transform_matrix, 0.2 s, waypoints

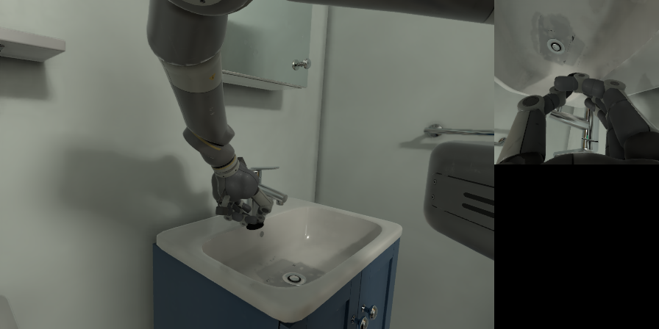R 616 280 888, 47 -40 -79, 51 85 -13, 15, tips 0 -19 176, 30 -21 141, 0 19 179, -30 28 178. Camera -112 365 1132, 99 -9 -15, -9 -100 4
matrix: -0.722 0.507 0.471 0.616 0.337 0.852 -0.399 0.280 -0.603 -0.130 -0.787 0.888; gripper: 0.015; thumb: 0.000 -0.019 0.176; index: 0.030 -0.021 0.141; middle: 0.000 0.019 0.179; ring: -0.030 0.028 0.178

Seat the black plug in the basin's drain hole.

matrix: -0.711 0.549 0.438 0.609 0.399 0.829 -0.391 0.245 -0.578 -0.103 -0.809 0.858; gripper: 0.000; thumb: 0.000 -0.011 0.173; middle: 0.000 0.006 0.174
